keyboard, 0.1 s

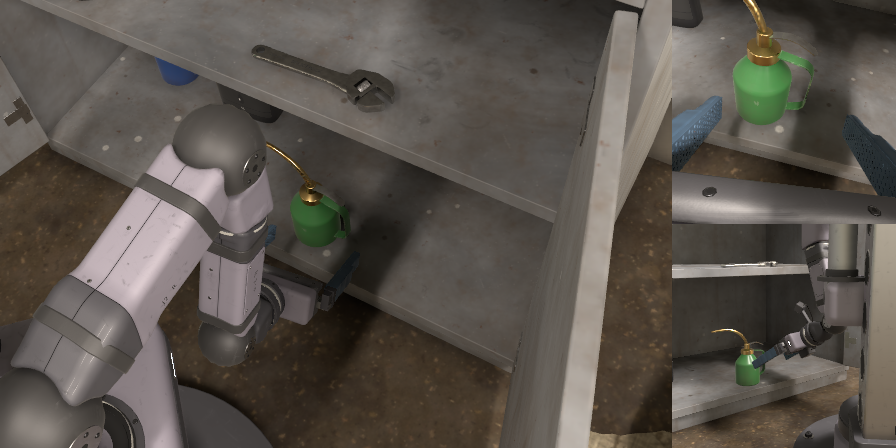R -114 1089 640, 32 54 78, 92 0 -38, 128. Camera 1241, -6 85 53, 100 7 0

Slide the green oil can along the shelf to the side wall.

> f3 w5
